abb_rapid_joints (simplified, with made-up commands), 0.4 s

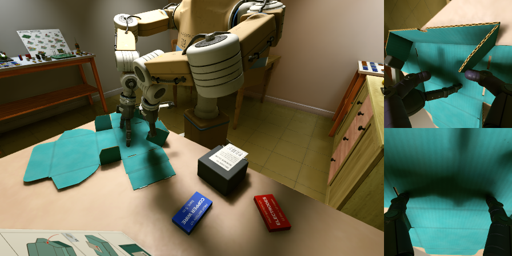R joints 85 -13 -117 69 -63 -11 86, 416 -17 16, 25 -1 -97, 3 100 0, 126, tips 0 -75 146, 0 75 146. L joints 79 32 -98 111 -50 -7 70, 334 70 81, 1 -50 -87, 5 86 -50, 53, tips 0 35 133, 0 -35 134. Torso joints 548. Base. Camera 485 678 465, -43 -72 -54, -87 50 2
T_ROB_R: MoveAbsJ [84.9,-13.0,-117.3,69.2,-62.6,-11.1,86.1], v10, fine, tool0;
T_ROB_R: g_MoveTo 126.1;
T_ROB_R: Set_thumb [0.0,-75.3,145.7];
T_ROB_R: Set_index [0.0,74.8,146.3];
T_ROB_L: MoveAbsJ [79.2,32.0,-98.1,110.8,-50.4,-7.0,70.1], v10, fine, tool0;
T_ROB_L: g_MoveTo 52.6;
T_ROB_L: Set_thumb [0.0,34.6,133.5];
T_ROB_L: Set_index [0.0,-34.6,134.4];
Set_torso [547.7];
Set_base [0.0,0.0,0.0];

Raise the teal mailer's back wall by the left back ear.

T_ROB_R: MoveAbsJ [83.9,-12.9,-118.2,68.5,-61.6,-11.1,85.1], v20, fine, tool0;
T_ROB_R: g_MoveTo 118.5;
T_ROB_R: Set_thumb [0.0,-65.1,149.7];
T_ROB_R: Set_index [0.0,58.1,151.2];
T_ROB_L: MoveAbsJ [83.7,36.1,-98.8,104.6,-54.6,-1.9,63.0], v200, fine, tool0;
T_ROB_L: g_MoveTo 30.0;
T_ROB_L: Set_thumb [0.0,23.4,130.5];
T_ROB_L: Set_index [0.0,-22.6,130.3];
Set_torso [546.6];
Set_base [0.1,0.0,0.0];
